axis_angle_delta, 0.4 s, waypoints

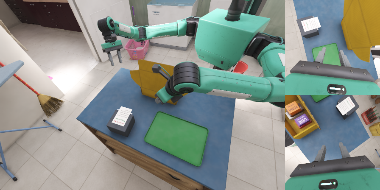R 722 -312 1040, 20 36 -91, 98 -1 21, 46. L 724 85 1050, 0 -47 -88, -100 0 0, 46. Base. Camera 974 342 1508, -33 -55 -77, -77 63 -12

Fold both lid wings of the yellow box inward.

right position: -0.2 -0.1 0.1; rotation: 0.60 -0.79 0.13 0.1
left position: -0.2 -0.1 0.2; rotation: 0.82 -0.56 0.07 0.1
base: -3.4 -6.0 6.3
